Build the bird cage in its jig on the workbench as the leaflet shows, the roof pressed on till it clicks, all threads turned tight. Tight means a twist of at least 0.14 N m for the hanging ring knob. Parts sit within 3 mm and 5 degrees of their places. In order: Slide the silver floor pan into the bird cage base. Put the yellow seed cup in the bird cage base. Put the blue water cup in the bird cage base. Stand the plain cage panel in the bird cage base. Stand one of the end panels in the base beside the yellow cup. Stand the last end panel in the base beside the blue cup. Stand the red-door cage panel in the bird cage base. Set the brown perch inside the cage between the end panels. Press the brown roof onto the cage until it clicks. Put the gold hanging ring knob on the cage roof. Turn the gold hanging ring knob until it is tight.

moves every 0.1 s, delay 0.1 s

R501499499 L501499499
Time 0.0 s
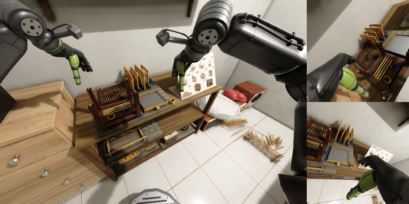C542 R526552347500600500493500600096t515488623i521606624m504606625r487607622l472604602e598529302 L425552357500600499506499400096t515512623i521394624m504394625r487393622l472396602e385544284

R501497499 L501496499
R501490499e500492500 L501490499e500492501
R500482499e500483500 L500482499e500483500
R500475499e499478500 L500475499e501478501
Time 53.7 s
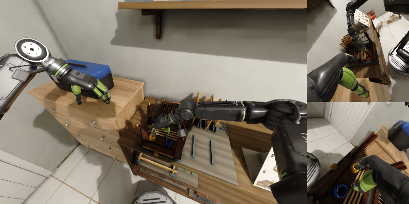C542 R507628332500600501402500520044t515517624i524576625m506577625r490540566l479540559e600559305 L437571336500600499400500493096t515512623i521394624m504394625r487393622l472396602e382559281

R496506501
R499505500
R500504500
R500503500
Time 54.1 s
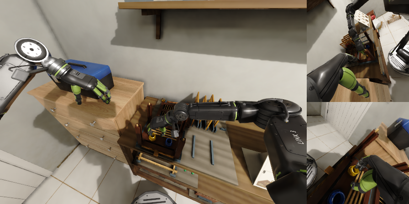C542 R505631333501600501402500521044t515517624i524576625m506576625r490540566l479540559e598561306 L437571336500600500400500493096t515512623i521394624m504394625r487393622l472396602e382559281

hold
Rm501501501
hold
hold
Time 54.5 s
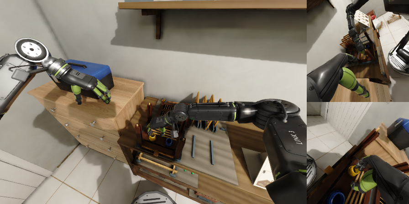C542 R505632334500600501402500521043t515517624i524576625m506575625r490540566l479540559e598561306 L437571336500600499400500493096t515512623i521394624m504394625r487393622l472396602e382559281

hold
R501494498
R500488499m500502501
R500484499
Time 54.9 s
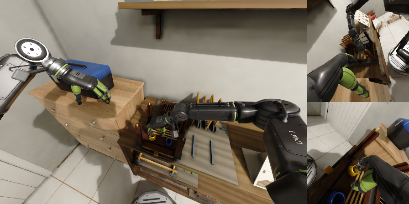C542 R505631333500600501402500521044t515517624i524576625m507576625r490540566l479540559e598561306 L437571336500600499400500493096t515512623i521394624m504394625r487393622l472396602e382559281

R500485499m499500500
R500490499
hold
hold
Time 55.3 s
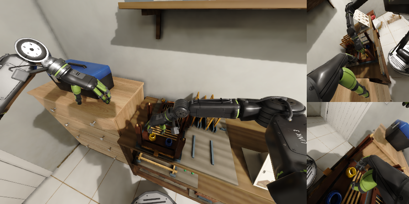C542 R505625333501600501402500521044t515517624i524576625m506577626r490540566l479540559e598558306 L437571336500600499400500493096t515512623i521394624m504394625r487393622l472396602e382559281

hold
Rt500499501i500502501
Rt500493501i500509502m500504500r500499505l500499501
Rt500483501i498515502m500514501r499501525l501497513
Rt500476499i498523499m499523501r496527550l499509538
Rt500478497i498520497m498524499r497557549l495541547
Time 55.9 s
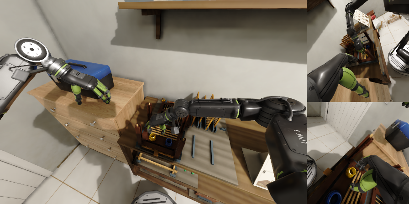C542 R505625333501600501402500521066t515506626i523589627m506586626r490539583l480536568e598558306 L437571336500600499400500493096t515512623i521394624m504394625r487393622l472396602e382559281

Ri499513497r499558529l491561530
Rt500494499r501536507l494552506
Rr501517498l499526494
Rt500499500m500501500r500510498l500511495
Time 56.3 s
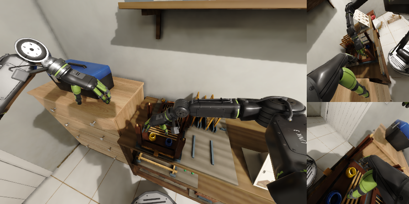C542 R505625333501600501402500521096t515489623i521606624m504605625r488597624l472593608e598558306 L437571336500600499400500493096t515512623i521394624m504394625r487393622l472396602e382559281

Rl500506497
R506496504t500516501i500488501m500488500r500490499l500495503
R516491512501500499500r500489500
R526487520501500498500t500514500i500487500m500488500r500489500l500492504
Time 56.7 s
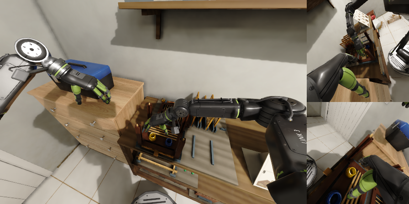C542 R507625335501600501402501521087t515496624i521598626m504600625r488600622l472600605e600558305 L437571336500600499400500493096t515512623i521394624m504394625r487393622l472396602e382559281

R532484525501500497500t500512500i500489500m500488500r500488500l500492503e511489493
R535482528502501497500t500514500i500487500m500488500r500488500l500491503
R537481529502501496500t500514500i500487500m500488500r500489500l500490502
R537481528501500496500t500511500i500488500m500488500r500488500l500487500
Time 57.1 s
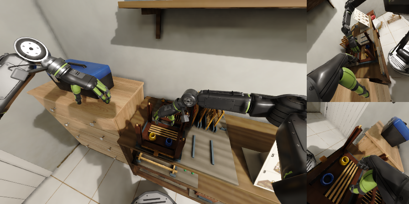C542 R519618345504600503402504522059t515511624i521585625m504586625r488587622l472590609e604554302 L437571336500600499400500493096t515512623i521394624m504394625r487393622l472396602e382559281

R537481528502500497500t500509500i500488500m500488500r500488500l500489500
R538481526503501498500t500508500i500493500m500488500r500488500l500490500
R540482523503501498500t500502500i500498500m500499500r500493500l500493500e509495492
R542483519503500499500t500501500i500497500m500496500r500496500l500497500e511495489
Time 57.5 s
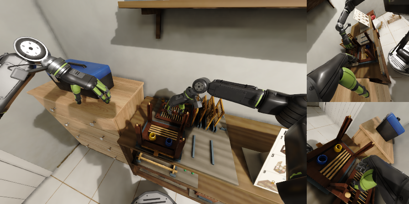C542 R537609358509599506403507523030t515525624i521570625m504570625r488571622l472574610e609552297 L437571336500600499400500493096t515512623i521394624m504394625r487393622l472396602e382559281

R545483515504500501500t500501500m500499500l500497500e514497486
R546486511504500502500t500507498i500495499m500496499e515499484
R544487510504500502500t500502500i500499500m500499500
R541491509503500501500t500506499i500496500m500498500
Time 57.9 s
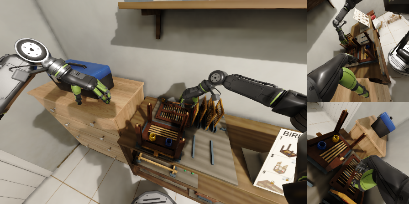C542 R554604364508599511403505523026t515526624i521567625m504568625r488568622l472571610e614551292 L437571336500600499400500493096t515512623i521394624m504394625r487393622l472396602e382559281

R540494508502500500500t500499500i499500500m500500501
R537496507502500500500t500498501i500501500
R537497507
R536496507501500501500
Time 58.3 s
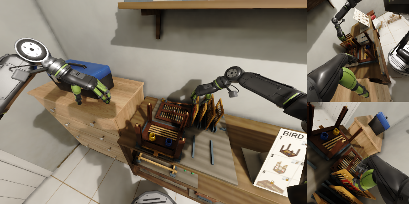C542 R572601368506599515403503523023t515528624i521566625m504568626r488568622l472570610e617552288 L437571336500600499400500493096t515512623i521394624m504394625r487393622l472396602e382559281

R536496506
R536497506501500500500e499499502
R536497507502500500500e498498504
R532500506e496500505
